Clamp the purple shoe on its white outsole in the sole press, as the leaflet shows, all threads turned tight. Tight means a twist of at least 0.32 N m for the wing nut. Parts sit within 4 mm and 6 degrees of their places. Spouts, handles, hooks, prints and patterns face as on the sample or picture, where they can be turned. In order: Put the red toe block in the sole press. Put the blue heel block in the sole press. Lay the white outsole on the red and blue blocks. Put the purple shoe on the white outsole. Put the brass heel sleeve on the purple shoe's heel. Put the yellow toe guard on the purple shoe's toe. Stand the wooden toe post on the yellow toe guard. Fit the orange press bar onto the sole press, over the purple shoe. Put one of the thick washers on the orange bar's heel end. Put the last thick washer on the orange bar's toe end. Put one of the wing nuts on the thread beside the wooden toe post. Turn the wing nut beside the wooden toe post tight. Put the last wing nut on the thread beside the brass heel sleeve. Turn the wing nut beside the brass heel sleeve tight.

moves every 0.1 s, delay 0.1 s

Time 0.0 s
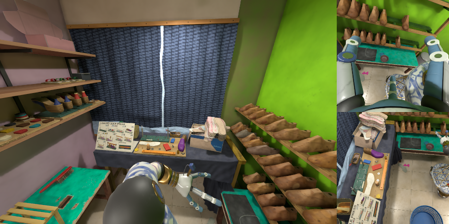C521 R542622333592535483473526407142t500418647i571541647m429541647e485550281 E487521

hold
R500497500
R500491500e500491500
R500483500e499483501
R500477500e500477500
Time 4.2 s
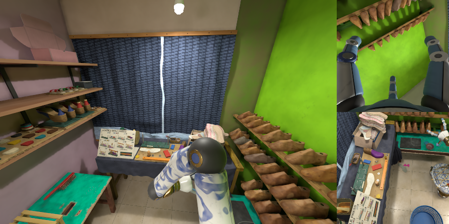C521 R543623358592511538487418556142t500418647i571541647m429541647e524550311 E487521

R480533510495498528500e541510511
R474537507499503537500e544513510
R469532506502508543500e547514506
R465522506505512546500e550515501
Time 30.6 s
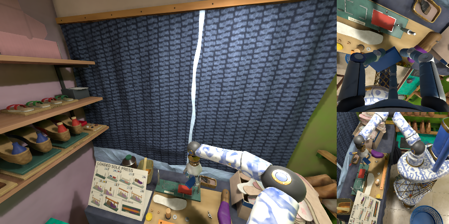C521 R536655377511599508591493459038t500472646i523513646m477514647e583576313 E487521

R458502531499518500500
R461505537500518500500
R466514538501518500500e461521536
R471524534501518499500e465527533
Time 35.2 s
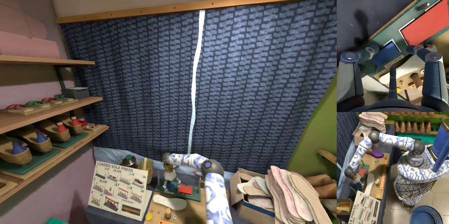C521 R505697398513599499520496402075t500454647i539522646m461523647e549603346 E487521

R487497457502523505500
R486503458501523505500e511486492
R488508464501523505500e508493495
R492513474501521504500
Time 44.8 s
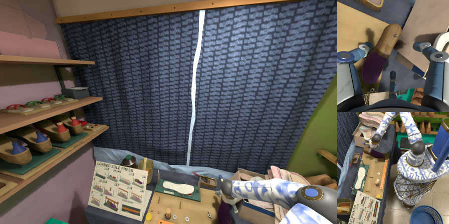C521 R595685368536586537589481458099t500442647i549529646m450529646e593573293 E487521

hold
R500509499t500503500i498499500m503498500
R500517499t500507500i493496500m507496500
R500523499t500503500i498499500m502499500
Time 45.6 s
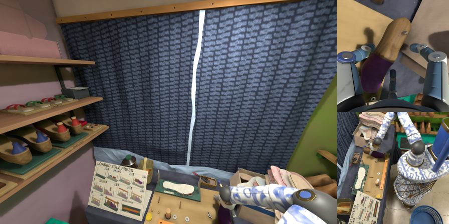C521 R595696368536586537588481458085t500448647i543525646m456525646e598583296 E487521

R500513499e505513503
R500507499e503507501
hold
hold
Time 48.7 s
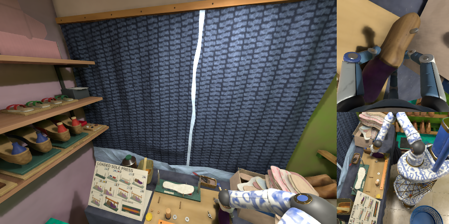C521 R595702368536586537589481458041t500461646i519516644m482514643e600589298 E487521

R500497500499499500500
R500490500498497500500i495482495m503488497
R499480500498494501500
R496468500497491501500e485466490
R495458501496489501500e478458488
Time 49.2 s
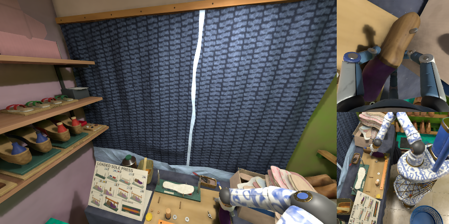C521 R595699368534587537590480462041t500461647i519514643m481514644e598584297 E487521

R493451502495487501500t500523492i497483495m503488496e470452487
R491446503495486502500e466452484
R490444504496485502500e469459479
R489444505496484502500e479471474
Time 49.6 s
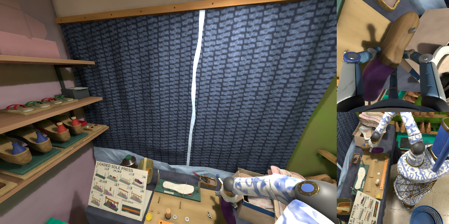C521 R591680369527590535596479480041t500461647i519514644m481513644e587565291 E487521

R484447506496482502500t500524492i498484495m502488496e491484474
R478451509496482502500e500494478
R469458512496481502500i498484496m501488497e504501489
R462466516497480503500e505505500
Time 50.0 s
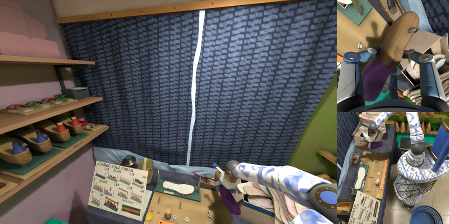C521 R584658371516592535598481506041t500461647i519514643m482513643e582557281 E487521

R456477519497480503500
R452487521498480503500
R451494522498480503500m500487497
R450497522499479503500
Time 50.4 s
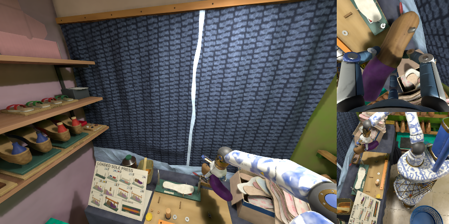C521 R566648378503594533593485534041t500461647i520514644m481513644e583559284 E487521

R451500522500479503500
R451500522501480503500
R451500522501480503500
R451500522502480503500
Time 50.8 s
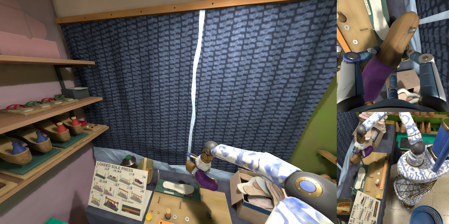C521 R545648388490595531579488560041t500461647i519514644m481513644e585566298 E487521

R453506520502481503500
R455513519503482503500
R461526517504482503500
R470537513504483504500
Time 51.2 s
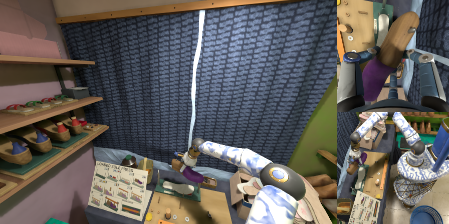C521 R524651397478593528559489580041t500461647i519514644m481513644e582576313 E487521

R482546508504484504500i499485497m500486497
R491550504505485503500
R497549500505486503500
R500544498505487503500
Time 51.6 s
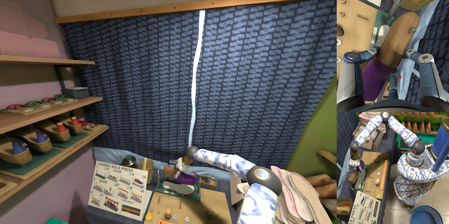C521 R514670401467590527538487592041t500461647i519514644m481513644e584591323 E487521

R502536498505488502500
R501526499504490502500
R501513499502494501500
hold
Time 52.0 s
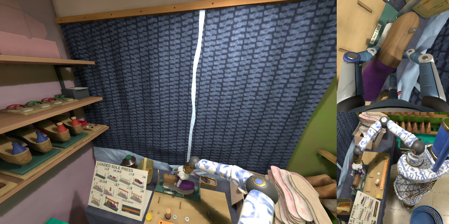C521 R514686401459588526522482596041t500461647i519514644m481513644e588605324 E487521

hold
hold
hold
R500502500499500500500
R499505500498500500500
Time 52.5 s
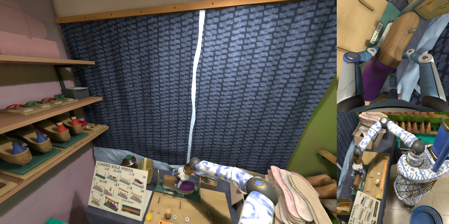C521 R514688401458587525520481596041t500461647i519514644m481513644e588607324 E487521

R499507500498500499500
R499507500
R499506499
R500506499
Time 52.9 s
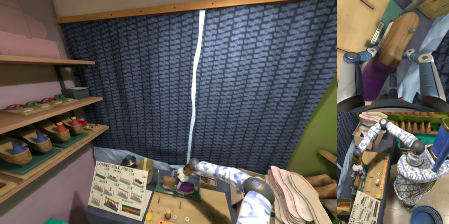C521 R514691401459588524520483597041t500461647i519514644m481513644e587609326 E487521

R501505499
R501503500
R500501500
hold
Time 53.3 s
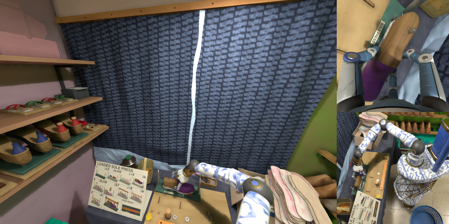C521 R514694401459588524520483597041t500461647i519514644m481513644e587610326 E487521

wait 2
R500499500t500513497i498495499m502495499
Rt500501500i499500500m501500500
Rt500499500i501500500m499500500
Rt500498500i502499500m498500500
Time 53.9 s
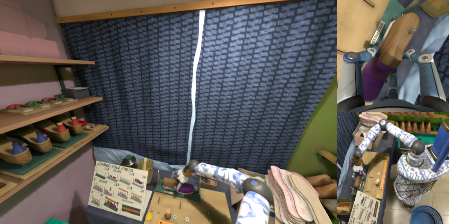C521 R514694401459588524520483597043t500460647i519515644m480514645e587610327 E487521

Rt500499500i503500500
Rt500499500i504500500m497500500
Rt500493499i516506501m485506500
Rt500486499i526510501m475511500
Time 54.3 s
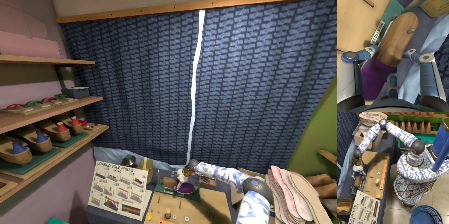C521 R514694401459588524520483597050t500456647i522517644m478516645e587610327 E487521

Rt500481499i529512501m468515500
Rt500483500i521511501m475513500
Rt500487500i514508500m485508500
Rt500494501i507504501m495503501
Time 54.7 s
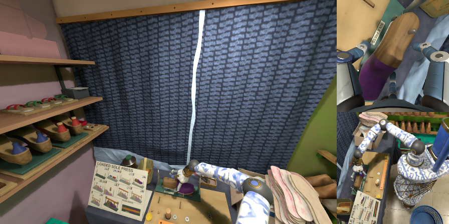C521 R514694401459588524520483597107t500436646i551529646m446531646e587610327 E487521

Rt500499500
Rt500503500i501501500
hold
Rt500502500
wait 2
R501488499t500505500i495497500m505498500
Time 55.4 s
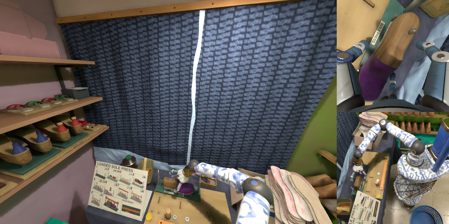C521 R514694401459588524520483597113t500435647i556532646m444532647e587610327 E487521

R502475497499501500500t500511500i490494500m510495500
R506464490499502499500t500511500i489494500m510494500
R511461482499502498500t500508500i489494500m510494500
R518467470498502498500t500505500i489494500m510494500
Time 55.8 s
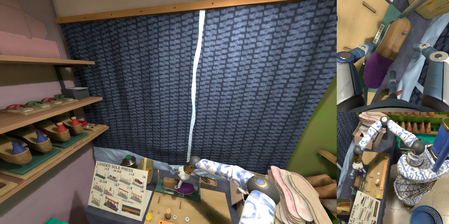C521 R516683398461589524522484596093t500445647i546527646m453527647e588604324 E487521

R523477461498502499500t500504500i490494500m510494500
R527487455498503499500t500505500i490494500m510494500
R528494453498503499500t500507500i496497500m504498500
R528498452498503498500t500511500i496497500m504498500
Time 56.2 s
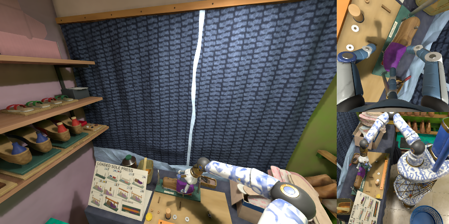C521 R526674382464590524525485596071t500451647i535520646m464521647e596592309 E487521

R528500452498503498500t500501500i499499500
R528500452498503498500t500508499i487492497m514492497
R528500453498503499500t500502500i499500500m502499500e508486450
R529502454498503499500t500505500e505489448
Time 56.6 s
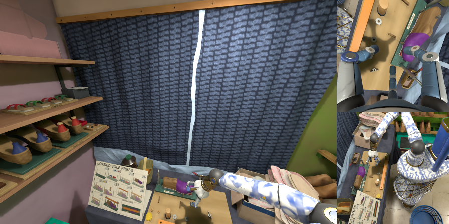C521 R538674362468591524530486594055t500459646i528516646m471517646e602585289 E487521

R531503453498504498500t500503500e503493446
R532506456498504498500
R534512460498503498500
R537520468498503498500
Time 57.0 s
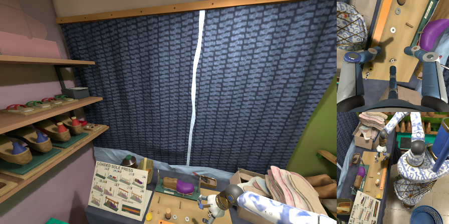C521 R551676342471593524535487593058t500463646i532519646m468519647e604582266 E487521

R538526476498503498500
R536531484498503498500
R532531490499503498500
R524527494499502498500
